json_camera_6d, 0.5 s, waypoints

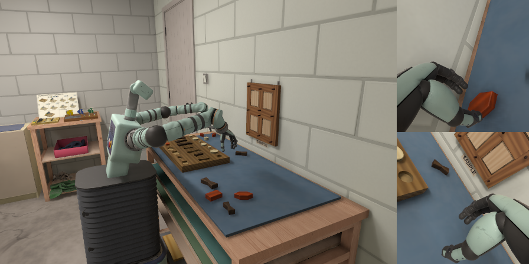R 148 81 1264, 4 97 23, 78 -18 60, 50, tips 13 8 104, 17 70 106, 4 71 105. L 124 -11 1944, 3 96 27, -96 -5 29, 42, tips 13 -12 105, 18 -66 105, 4 -66 105. Base. Camera 568, -3 -96 -27
{"right": {"position": [0.148, 0.081, 1.264], "rotation": [-0.623, -0.155, 0.767, 0.781, -0.180, 0.598], "gripper": 0.050, "thumb": [0.013, 0.008, 0.104], "index": [0.017, 0.070, 0.106], "middle": [0.004, 0.071, 0.105]}, "left": {"position": [0.124, -0.011, 1.944], "rotation": [-0.290, 0.267, -0.919, -0.956, -0.050, 0.287], "gripper": 0.042, "thumb": [0.013, -0.012, 0.105], "index": [0.018, -0.066, 0.105], "middle": [0.004, -0.066, 0.105]}, "base": [0.000, 0.000, 0.000]}

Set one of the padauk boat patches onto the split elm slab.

{"right": {"position": [0.148, 0.081, 1.267], "rotation": [-0.623, -0.153, 0.767, 0.781, -0.179, 0.599], "gripper": 0.050, "thumb": [0.013, 0.008, 0.104], "index": [0.018, 0.071, 0.106], "middle": [0.004, 0.071, 0.105]}, "left": {"position": [0.122, -0.011, 1.945], "rotation": [-0.291, 0.266, -0.919, -0.956, -0.051, 0.288], "gripper": 0.041, "thumb": [0.013, -0.013, 0.105], "index": [0.018, -0.066, 0.105], "middle": [0.004, -0.066, 0.105]}, "base": [0.000, 0.001, 0.000]}
